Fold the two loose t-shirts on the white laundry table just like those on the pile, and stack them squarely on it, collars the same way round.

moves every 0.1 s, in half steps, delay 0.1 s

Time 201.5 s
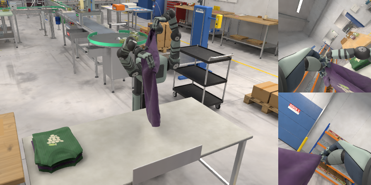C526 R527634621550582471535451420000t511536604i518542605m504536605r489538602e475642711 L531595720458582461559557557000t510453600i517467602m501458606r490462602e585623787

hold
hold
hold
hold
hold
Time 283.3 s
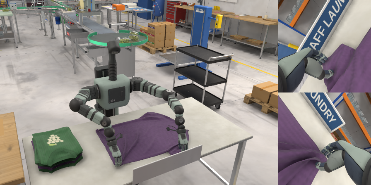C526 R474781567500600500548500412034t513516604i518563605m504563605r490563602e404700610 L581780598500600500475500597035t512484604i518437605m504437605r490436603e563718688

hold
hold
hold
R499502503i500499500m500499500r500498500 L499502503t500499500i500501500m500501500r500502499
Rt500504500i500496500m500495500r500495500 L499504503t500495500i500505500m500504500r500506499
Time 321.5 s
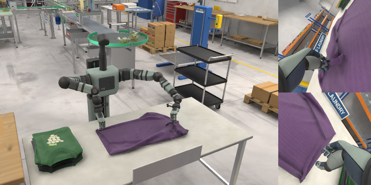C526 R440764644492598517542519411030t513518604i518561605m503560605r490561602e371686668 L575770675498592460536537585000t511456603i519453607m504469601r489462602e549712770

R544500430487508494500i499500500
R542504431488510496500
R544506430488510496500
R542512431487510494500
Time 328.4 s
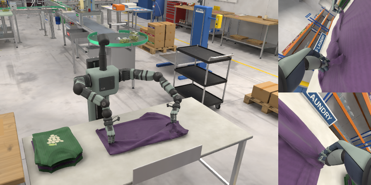C526 R462772610502600493529493404000t514533605i518543606m503538605r490538602e397696665 L575770675498592460536537585000t511456603i519453607m504469601r489462602e549712770

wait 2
R496496495496498500500 L497486497498496501500
R496492491492496496500 L496474489496492501500
R496488482487494494500 L498460477494488500500
R498486477483492494500 L499450468492484501500
R500486472480490493500 L501446463492480501500e498494494
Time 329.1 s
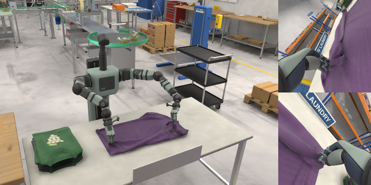C526 R462771607504599488531488406000t514533605i518543606m503538605r490538602e395696664 L575766672500591458532540586000t511456603i519453607m504469601r489462602e549710770

R500486472480488493500 L502452461491478504500
R501488470479488491500 L508458459491476504500
R504488466479490491500 L510462453488476502500
R506490466479492491500 L513468450485478501500
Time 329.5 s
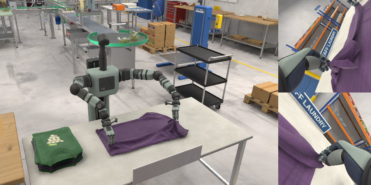C526 R463768601511596475537472411000t514533605i518543606m503538605r490538602e391697664 L577756663505588453517546587000t512456603i519453607m504469601r489462602e548708769

R510488464479492491500 L517474449484478502500
R511490466481492490500 L522478449484478502500
R511492466481492490500 L521480447484478502500
R511496466479492491500 L519484448482478503500
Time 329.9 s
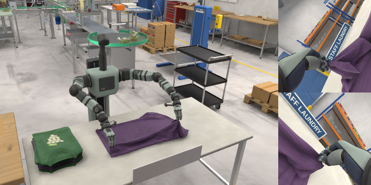C526 R465766593519591462540458419000t514533605i518543606m503538605r490538602e391699663 L581750652511583445502555583000t511456603i519452607m504469601r489462602e546710762

R512500463479494489500 L516492451481476501500
R513512461478496487500 L517506453483478500500
R514520458476500488500 L515518454482480498500
R511524468479500489500 L510524464487482499500
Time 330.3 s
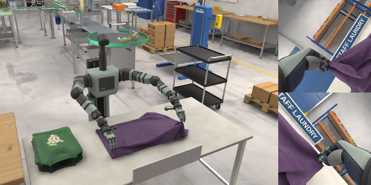C526 R468766584528582450539443428000t514533605i518543606m503538605r490538602e393706663 L586749641520575437488565575000t511456603i519452607m504469601r489462602e542716751

R507522480484500491500 L503524480491486499500
R502512493 L498510494493494498500
L497502503
hold
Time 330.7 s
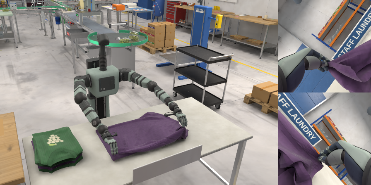C526 R471771579532574441536433435000t514533605i518543606m503538605r490538602e399715663 L588754635526571434482571569000t511456603i519452607m504469601r489462602e536724743

hold
hold
hold
L493498505
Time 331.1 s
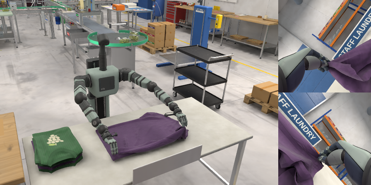C526 R471771579532574441536433435000t514533605i518543606m503538605r490538602e399715663 L588754635526570434482571568000t511456603i519452607m504469601r489462602e535724743

hold
hold
L496496506
hold
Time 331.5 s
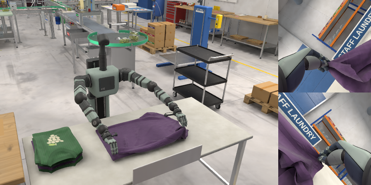C526 R471771579532574441536433435000t514533605i518543606m503538605r490538602e399715663 L588754635526570434482571568000t511456603i519452607m504469601r489462602e536724743

hold
hold
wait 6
R495494508505500502500 L493490511503502501500
R491488516511500507500e483482496 L489484521507506502500
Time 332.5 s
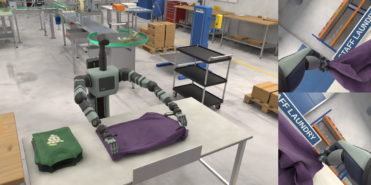C526 R471771579532574441536433435000t514533605i518543606m503538605r490538602e399715663 L588754635526570434482571568000t511456603i519452607m504469601r489462602e536724743

R486482525519500510500 L485480533511510500500
R482482530524500512500 L479482540513514501500
R484486532527500515500 L476486545515516501500
R483492530529500515500 L477492547517518500500
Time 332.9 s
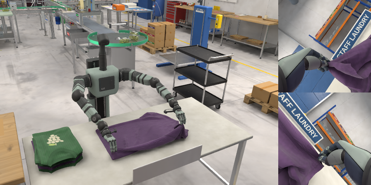C526 R468769583527583451540444427000t514533605i518543606m503538605r490538602e394708662 L585751641521575437487566574000t511456603i519453607m504469601r489462602e542717752

R485498527529500515500 L475502548520518501500e517478539
R484502525527500515500 L473510548520516501500
R488504526526500514500 L473516548521516499500
R488504524526500514500i497480490 L474520550521516499500
